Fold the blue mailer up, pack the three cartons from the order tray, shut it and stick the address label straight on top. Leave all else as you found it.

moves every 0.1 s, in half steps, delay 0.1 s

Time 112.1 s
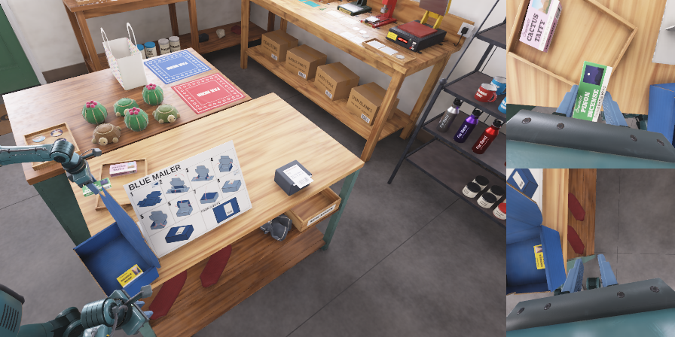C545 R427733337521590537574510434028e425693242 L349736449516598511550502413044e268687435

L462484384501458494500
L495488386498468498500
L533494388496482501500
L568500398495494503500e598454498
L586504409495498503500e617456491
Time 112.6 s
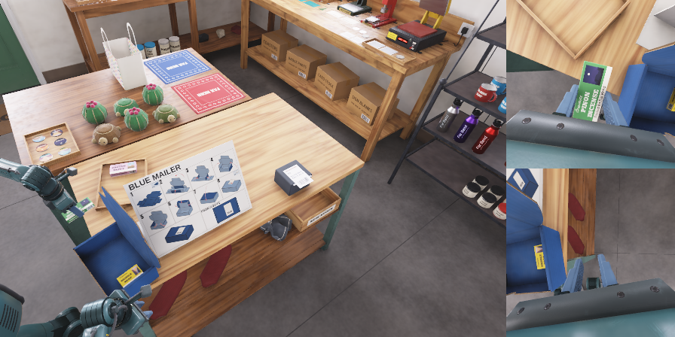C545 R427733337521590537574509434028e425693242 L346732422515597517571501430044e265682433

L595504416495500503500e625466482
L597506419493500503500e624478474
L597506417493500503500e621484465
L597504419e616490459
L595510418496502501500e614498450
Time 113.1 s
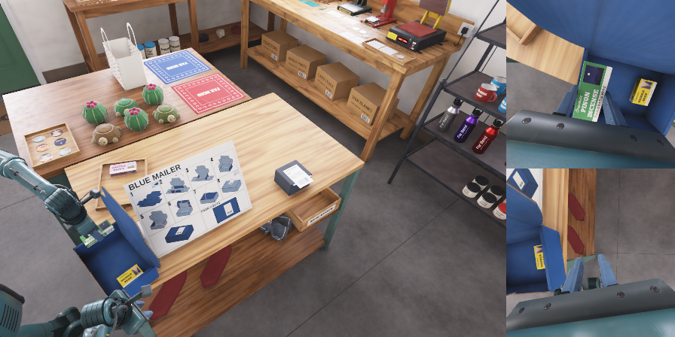C545 R427733337521590537574509434028e425693242 L370733399511598513572501431044e298673427

L592516420496500501500
L566514442
L528506476498500500500
hold
L500500502
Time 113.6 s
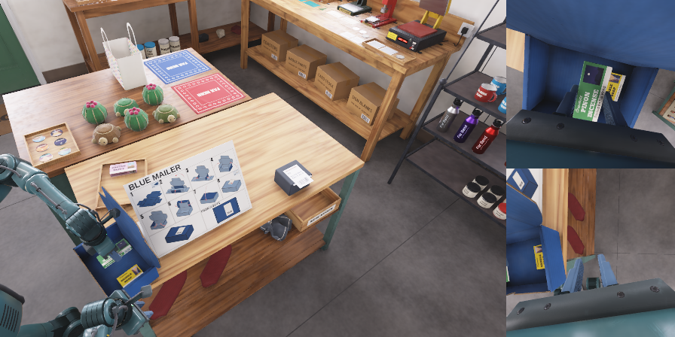C545 R427733337521590537574509434028e425693242 L389736382509599511572501431044e320674416

L500502500
L500528500
L498566502
L498586502500502500500e513532508
L500584500
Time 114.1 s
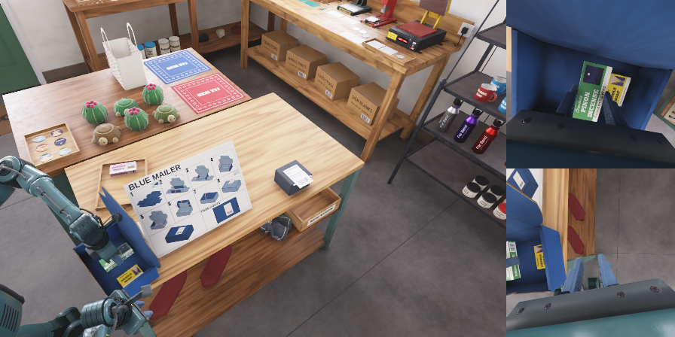C545 R427733337521590537574510434028e425693242 L389745383510599510572500431044e321677417

L500566500
L500546500500500500507
L500524500
L500508500
hold
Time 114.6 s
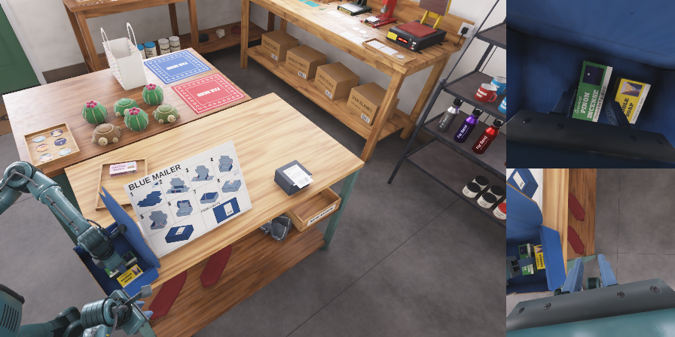C545 R427733337521590537574510434028e425693242 L389758383510599511572500430051e324684418

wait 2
L500474502
L500440502
L500408502e481454493
L491396505500500500521
L465412529502500498500
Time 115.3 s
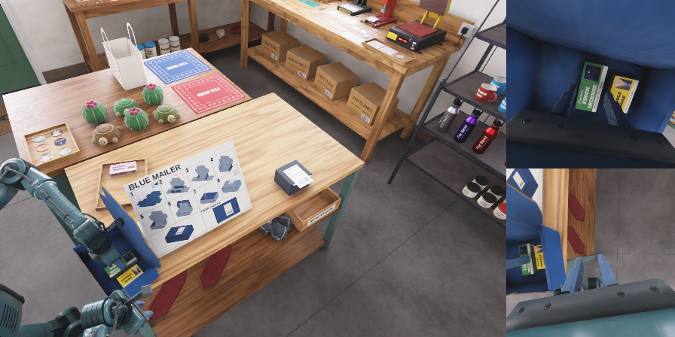C545 R427733337521590537574510434028e425693242 L389747383510599510572500430051e322678417

L436444554
L417472571502500498500
L412488577505500497500e391498545
L410496578e386504538
L410496578504500499500e385514532
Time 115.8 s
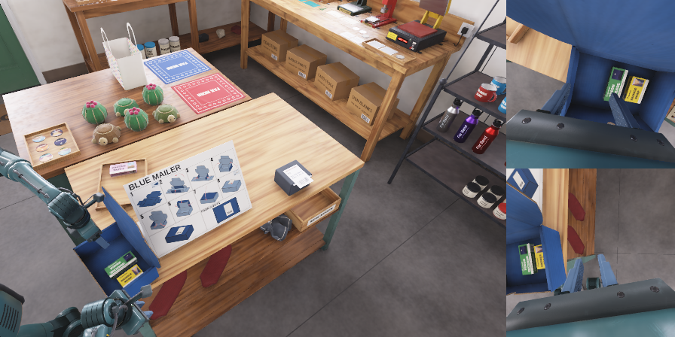C545 R427733337521590537574510434028e425693242 L372733397512598513572500430072e300673426

L408498580504500499500e382522525
L410496578504500499500
L415498583504498499500
L424500591505500497500
L448504603504510499500
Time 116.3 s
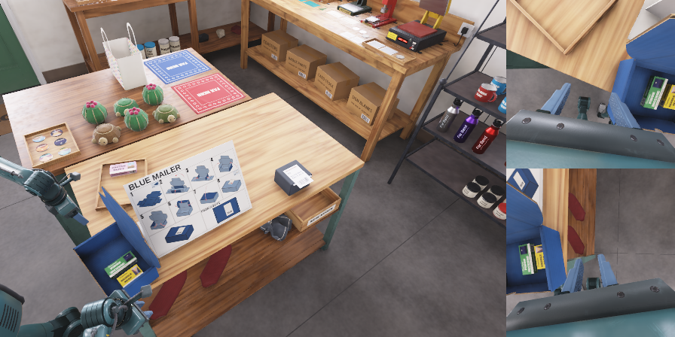C545 R427733337521590537574510434028e425693242 L348732419515598516572500430072e268680433

L475508611502520500500e456530499
L505514616502524500500e489516502
L525516616502526500500
L534516615502528500500
L536516613502528498500
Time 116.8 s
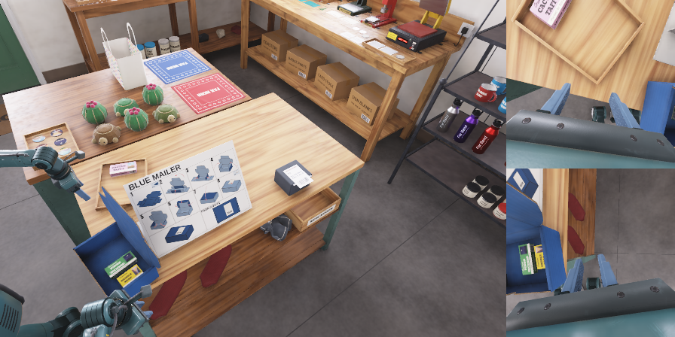C545 R427733337521590537574510434028e425693242 L343735448519597514559500419072e259688434

L538516614502528498500
L538518614502528498500
L537518607502526500500e582510509
L534516601502524498500e586508504
L534522591502516498500
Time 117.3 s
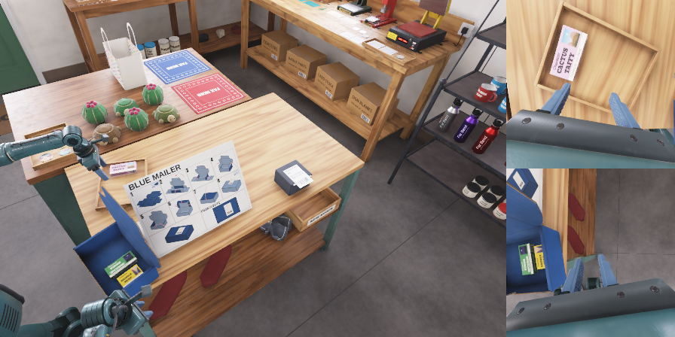C545 R427733337521590537574509434028e425693242 L352740479522597508536500407072e275692437

L529534580502508500500
L523530555
L513514522
hold
hold
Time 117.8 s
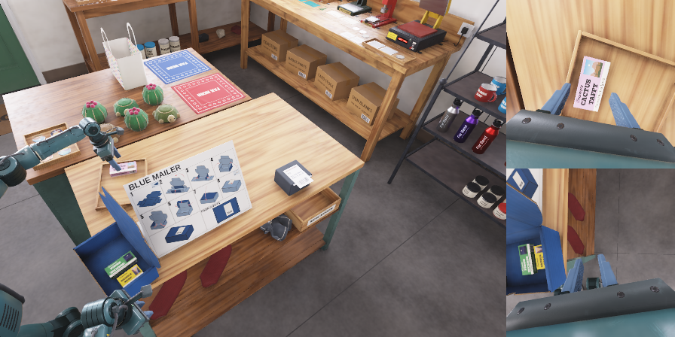C545 R427733337521590537574509434028e425693242 L357746496523597507529500404072e295697436

hold
hold
L506526501501500496497
L510548502501500492500
L508554501
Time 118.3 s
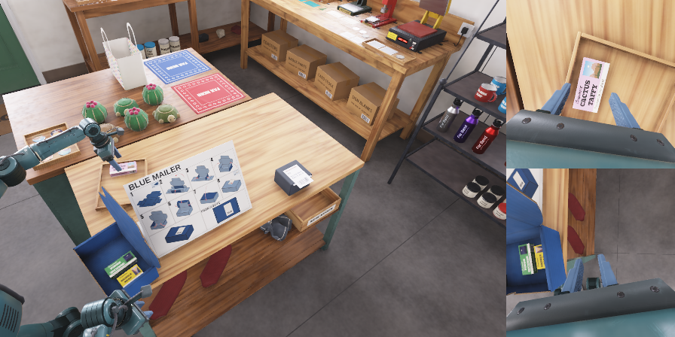C545 R427733337521590537574510434028e425693242 L358747496524597508528500404071e295698436

L504540501502500498497
L500522500
L500508500500500498497
hold
L500500500500500500497
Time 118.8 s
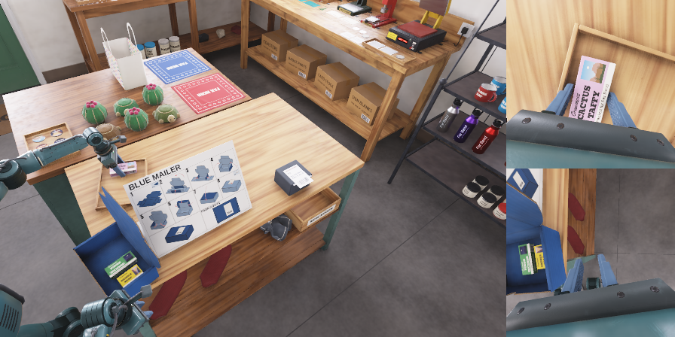C545 R427733337521590537574510434028e425693242 L359756496527596509529501404063e292702437

hold
L500500498500500500497
hold
L500498500500500500497
hold
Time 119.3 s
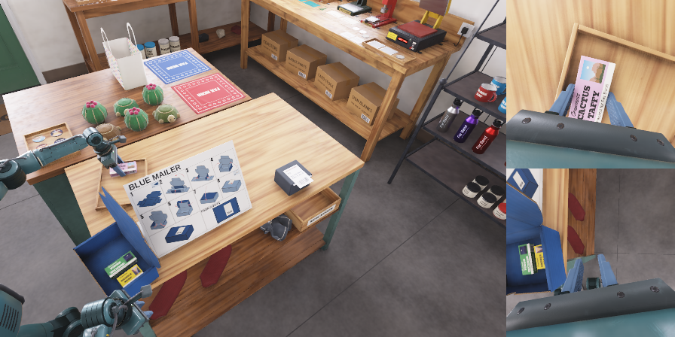C545 R427733337521590537574510434028e425693242 L359757496527596509529501404057e292702437

L500498500500500500497
hold
L500500500
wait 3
L499448496
L496404485e487448496
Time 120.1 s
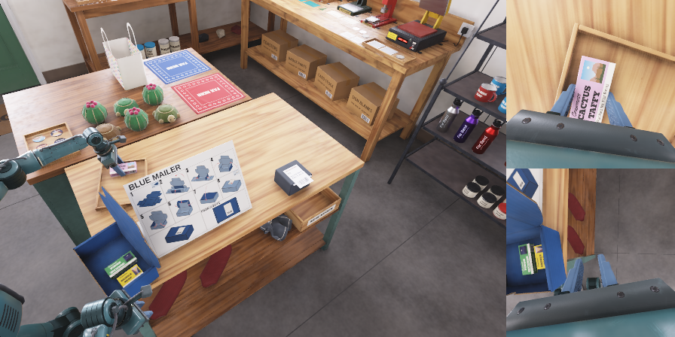C545 R427733337521590537574510434028e425693242 L359756496526596508529501404054e292702437

L488410460500494500500
L478454436498486502500
L473474420498480502500
L470478402498478502500
L466482385498476502500
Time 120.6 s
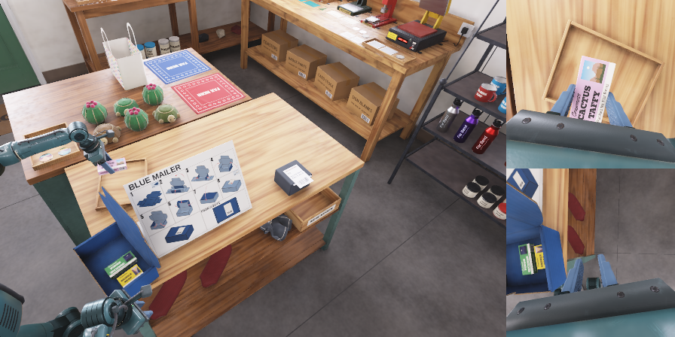C545 R427733337521590537574510434028e425693242 L354739481525596511539501408054e278692437

L463486382498474502500e429486488
L463486382498474502500e441484486
L463484382498476502500e452486486
L465486381498476502500e464484486
L471488380495474503500
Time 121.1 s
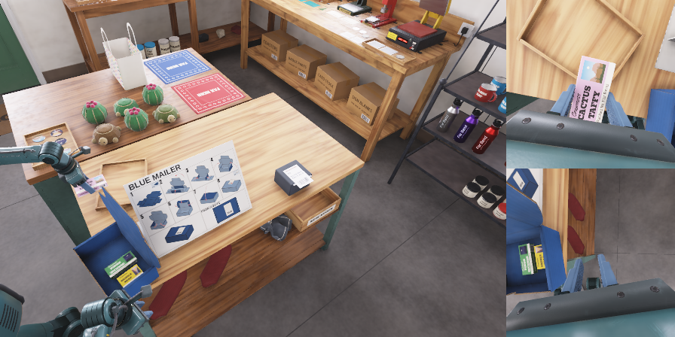C545 R427733337521590537574510434028e425693242 L344734449520597516559501419054e260688434

L487488380495474503500
L517492385498482500500
L549496390500490498500
L575502403e600456498
L591506414500500498500e617456491
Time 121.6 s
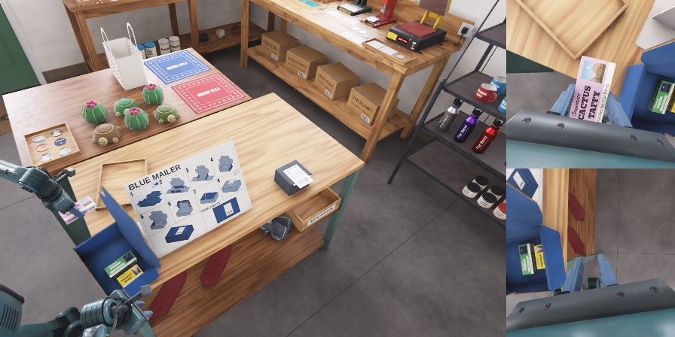C545 R427733337521590537574509434028e425693242 L348732419517597519572501430054e265681433

L596506421e620464484
L596508421500500498500e622474476
L596514421501500496500e619482467
L583516429e601490466
L548510457
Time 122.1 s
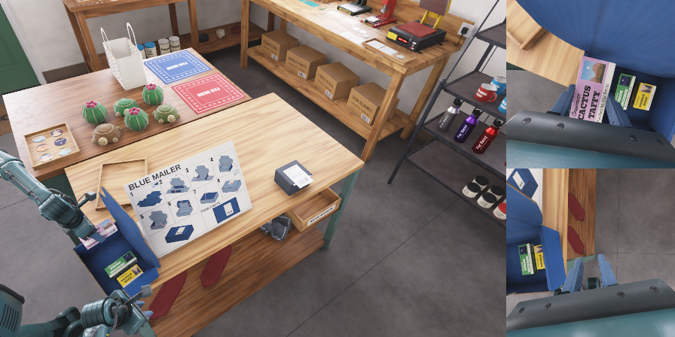C545 R427733337521590537574509434028e425693242 L373735398518596520572501431054e297672427

L516502488500502498500
hold
hold
L500538500
L500578500
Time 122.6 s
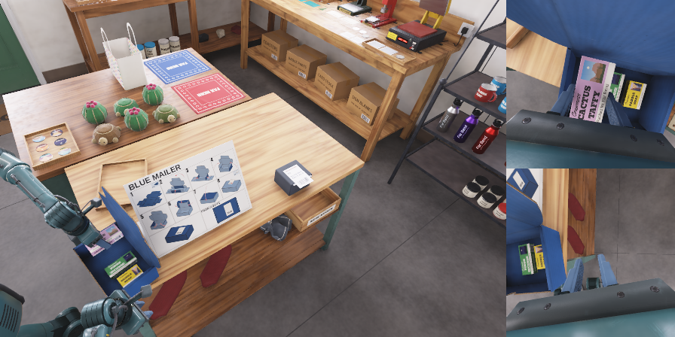C545 R427733337521590537574510434028e425693242 L377736394520596521572500430054e304672424

L500590500
L500580500e519532507
L500560500e513522504
L500540500500500500507e510516502
L498520500
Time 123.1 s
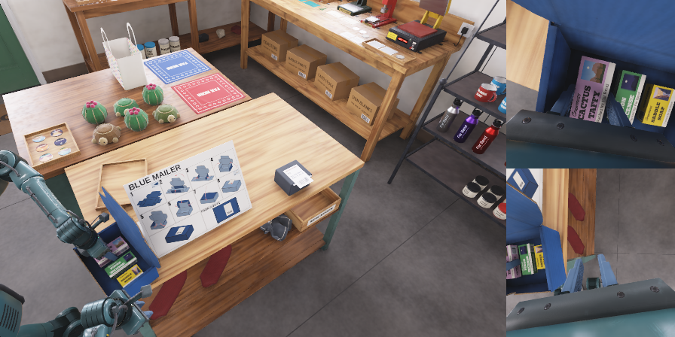C545 R427733337521590537574510434028e425693242 L377757395519596521572501430054e309680426

hold
hold
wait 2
R488504526503502494497e506472523 L500472500
R473506550506504487500 L500442500
R468506560507504485500 L500414502
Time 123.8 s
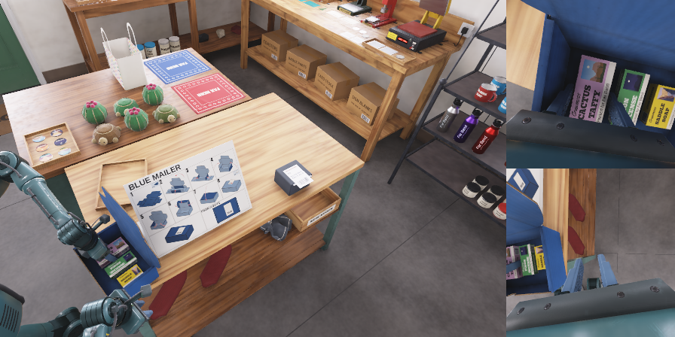C545 R426734339523590538574509433025e425691244 L377756394519596521572501430061e309680426

R470508560507504485500 L497406504502500498465
R470508560509504485500 L489426520512500488500
R470508560509504485500 L475460538524500476500e443468503
R470506560509504485500e499456591 L466490555536500467500
R472506556507504485500e495460590 L466502557538500464500
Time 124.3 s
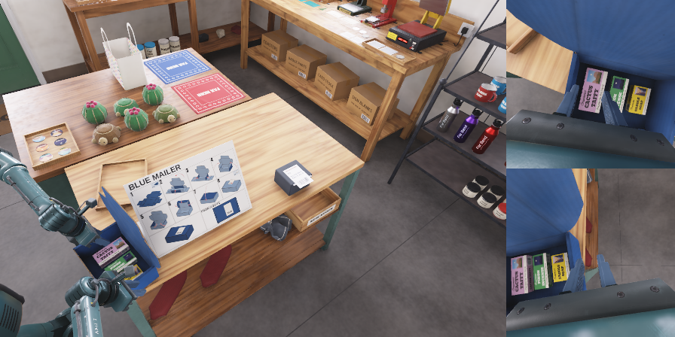C545 R417736356537583542572503431025e429678265 L374737399528592529572500430039e299671426

R482504534504502490500e494478558 L478504535524500476500
R494500511 L492502511
hold
hold
hold
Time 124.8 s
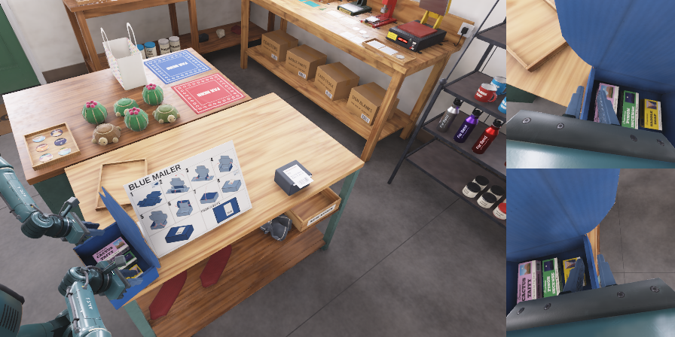C545 R413736364544578544571500430025e428673278 L369737407543578545572500430026e291670427

hold
R500532502 L500532500
R499562504 L502562502
R499572504 L502572502
R500560500e510524524 L500562500
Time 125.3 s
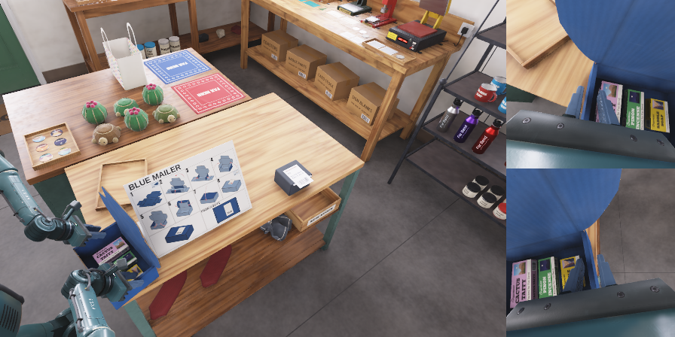C545 R413743364544578544571500430025e430676281 L369744407543578545572501431026e294674429

R498536498 L498536500
L500512500
R500502500
R500500500500500500475 L500500500498500500474
hold
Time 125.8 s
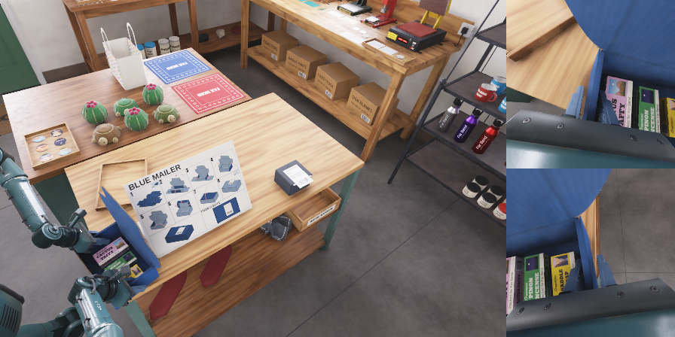C545 R413752364544578544571500430025e431679284 L369753407543578545572501430026e297678430

L500500500500500500500
hold
L498500502
hold
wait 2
R498482500 L495482503
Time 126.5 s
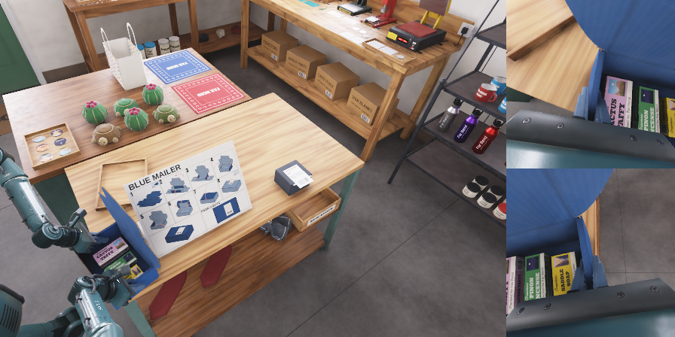C545 R413752364544578544572500430009e431679285 L370753407543579545572500430009e297678430

R490462500 L491464505
R475446502502500498500 L477448506502498498500e458468495
R464442506 L462440508
R458438507 L456438509
R460442508e476458510 L460444510
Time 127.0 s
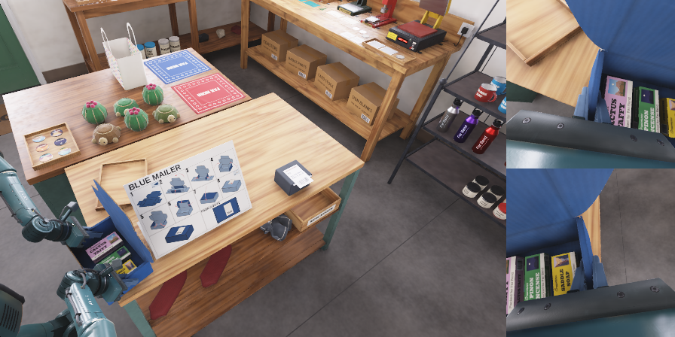C545 R408742365544578545571500430009e429673285 L365743408543578545572500430009e288673429

R477464504 L475464506
R492486501
L500498502
hold
R500498500
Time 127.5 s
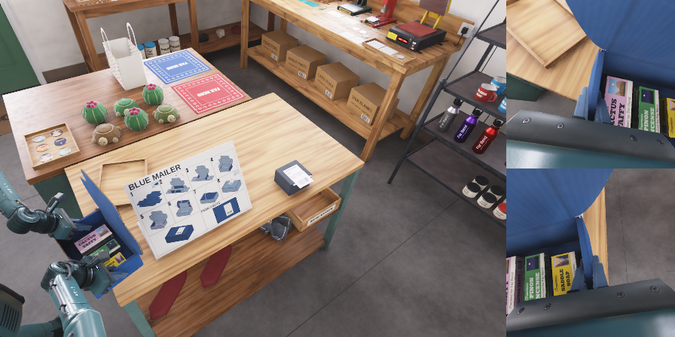C545 R403734366544578545571500430009e425668287 L359735409543578545572500431009e279671429

R500490500e500490498 L500490502e502486498
R500474498e500474498 L500472502e502468498
R500458498e501460496 L500458502e502456498
R500456498e501458496 L500456500e502456500
R500462500e502460498 L500462502e502460500
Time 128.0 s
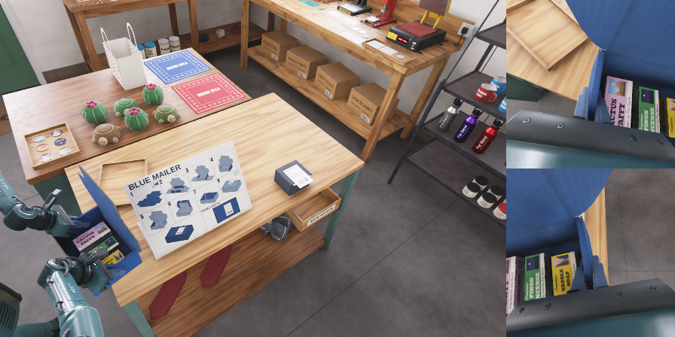C545 R402728366544578545571500430009e425662287 L359730409543578545572500431009e279665429

R500474500e502474500 L500474502e502472500
hold
hold
hold
hold
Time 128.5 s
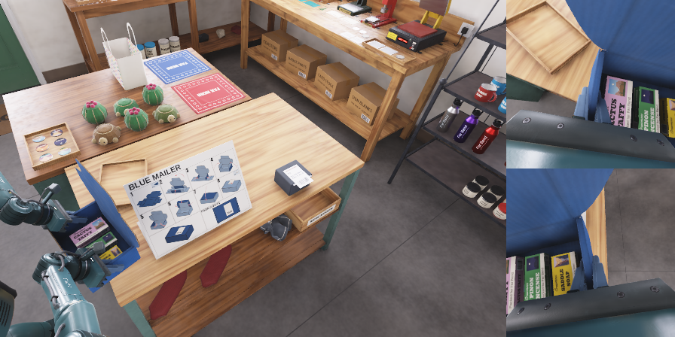C545 R403723367544578545571500430009e425657287 L359724409543578545572500431009e279660429

R500498498
B500499501
B499498503
B499495506
B498493509
B498491511
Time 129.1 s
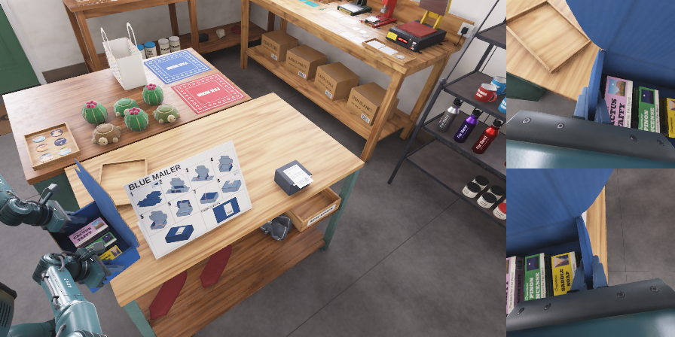C545 R403723366544578545572500431009e426657287 L359724408543578546573500431009e279660428

B497489514
B496486517
B496484519
B495482521
B495480524
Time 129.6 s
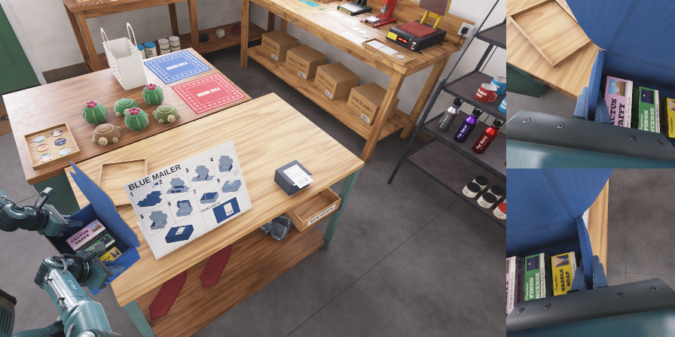C545 R403723366541578548576500435009e431657288 L357724405540578548577500436009e276660420

B495478527
B494477529
B494475531
B493473533
B493471534
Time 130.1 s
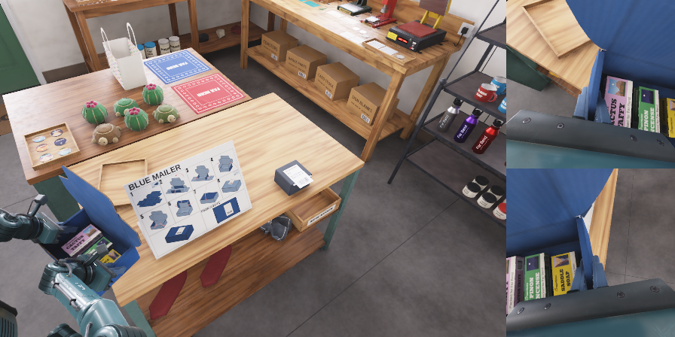C545 R404723365535578552583500444009e439657290 L354724398534578552583500445009e272660405

B493470536
B493468539
B492467541
B492465542
B491464543
